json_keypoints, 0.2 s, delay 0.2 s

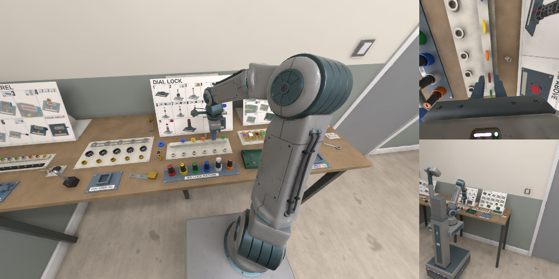R 505 64 60, 1 -1 -100, 100 1 1, 20. Base. Head -7 46. Camera 3 141 562, 69 -8 -72, -11 -99 0
{"arm": {"points": [503.1, 64.4, 180.4, 484.6, 63.5, 60.1, 524.9, 63.9, 60.7]}, "base": [0.0, 0.0, 0.000], "head": [-0.115, 0.808]}

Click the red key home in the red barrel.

{"arm": {"points": [503.3, 64.3, 170.6, 485.2, 63.4, 50.2, 525.5, 63.7, 50.9]}, "head": [-0.114, 0.808]}
